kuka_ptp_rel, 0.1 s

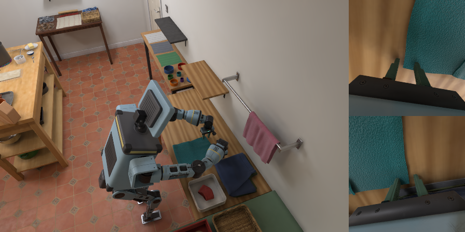R joints 102 12 -82 47 78 -84 -56, 644 -145 779, -5 1 -100, 100 0 -5, 36. L joints 104 2 -84 34 79 -85 -57, 649 98 781, -7 1 -100, -100 -1 7, 39. Torso joints 389. Base. Camera 57 -964 2349, 20 65 -73, 94 -33 -4

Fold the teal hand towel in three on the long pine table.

R: PTP_REL {A1 -0.12, A2 0.09, A3 -0.01, A4 0.15, A5 -0.05, A6 0.09, A7 0.06}
L: PTP_REL {A1 -0.09, A2 -0.19, A3 0.00, A4 -0.36, A5 -0.05, A6 0.12, A7 -0.16}
